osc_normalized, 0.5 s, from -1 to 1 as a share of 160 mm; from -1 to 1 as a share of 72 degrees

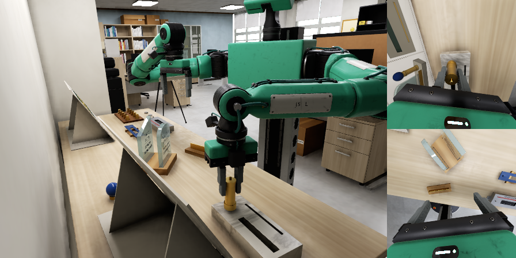R 461 -195 252, 0 0 -100, 0 -100 0, 110. L 698 181 91, 1 -1 -100, -79 61 -1, 27. Camera 1143 441 411, -73 -60 -31, -62 78 -4

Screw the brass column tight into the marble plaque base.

[0.000, 0.000, 0.000, 0.000, 0.000, 0.000, -1.00, 0.000, -0.001, -0.002, 0.008, 0.003, -0.828, 1.00]
